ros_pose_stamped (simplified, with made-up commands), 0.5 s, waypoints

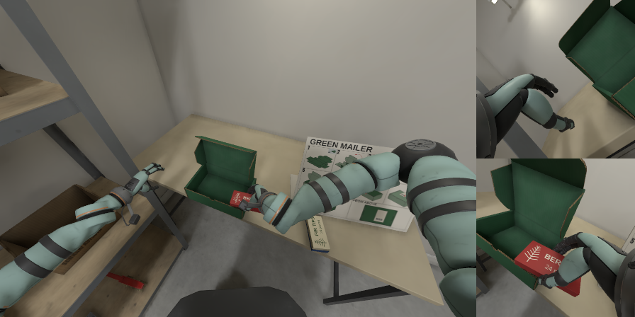R 418 -54 121, 14 44 -88, 95 -31 0, 50, tips 13 7 105, 18 69 105, 4 70 105. L 514 274 141, 64 -30 -71, -64 30 -70, 60, tips 13 -3 104, 18 -76 105, 3 -76 106. Base. Head -3 39. Camera 133 -2 614, 71 -4 -71, -5 -100 1
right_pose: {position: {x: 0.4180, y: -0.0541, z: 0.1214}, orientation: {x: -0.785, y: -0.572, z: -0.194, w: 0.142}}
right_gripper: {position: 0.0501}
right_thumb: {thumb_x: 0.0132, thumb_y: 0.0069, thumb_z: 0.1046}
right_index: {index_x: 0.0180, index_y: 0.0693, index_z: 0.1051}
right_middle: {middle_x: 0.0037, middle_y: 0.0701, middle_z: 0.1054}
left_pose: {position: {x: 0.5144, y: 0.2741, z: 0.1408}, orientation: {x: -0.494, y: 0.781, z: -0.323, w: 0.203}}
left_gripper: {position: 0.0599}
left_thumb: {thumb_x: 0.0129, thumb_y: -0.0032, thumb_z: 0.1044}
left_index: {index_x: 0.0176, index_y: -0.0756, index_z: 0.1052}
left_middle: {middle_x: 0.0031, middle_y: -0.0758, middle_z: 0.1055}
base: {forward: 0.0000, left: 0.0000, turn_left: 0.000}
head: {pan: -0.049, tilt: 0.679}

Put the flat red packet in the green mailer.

right_pose: {position: {x: 0.4851, y: 0.0400, z: 0.1135}, orientation: {x: -0.819, y: -0.520, z: -0.205, w: 0.128}}
right_gripper: {position: 0.0359}
right_thumb: {thumb_x: 0.0144, thumb_y: 0.0178, thumb_z: 0.1044}
right_index: {index_x: 0.0177, index_y: 0.0619, index_z: 0.1044}
right_middle: {middle_x: 0.0037, middle_y: 0.0658, middle_z: 0.1045}
left_pose: {position: {x: 0.5142, y: 0.2742, z: 0.1405}, orientation: {x: -0.494, y: 0.782, z: -0.322, w: 0.203}}
left_gripper: {position: 0.0601}
left_thumb: {thumb_x: 0.0131, thumb_y: -0.0030, thumb_z: 0.1044}
left_index: {index_x: 0.0175, index_y: -0.0758, index_z: 0.1053}
left_middle: {middle_x: 0.0032, middle_y: -0.0759, middle_z: 0.1055}
